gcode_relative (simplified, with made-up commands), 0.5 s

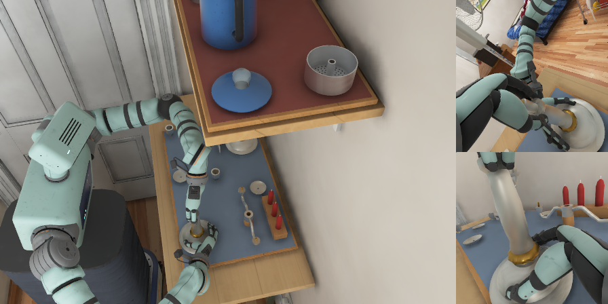R 474 -83 35, -41 76 -50, 86 51 7, 81, tips 13 -7 102, 20 89 104, 5 90 105. L 472 -81 167, 0 0 -100, 13 99 0, 26, tips 14 -21 104, 20 -59 105, 5 -59 105. Base. Camera 571 -737 1273, 1 63 -78, 100 -5 -3

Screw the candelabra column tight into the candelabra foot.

T1 G91 G1 X0.0 Y-0.5 Z0.0 A0.0 B0.0 C0.0 S80.5
T2 G91 G1 X-0.1 Y-0.5 Z0.1 A-0.2 B0.2 C-27.4 S30.6
T2 M100 (thumb) 0.2 10.8 2.7
T2 M100 (index) 0.7 -7.7 1.0
T2 M100 (middle) -0.1 -6.5 1.4
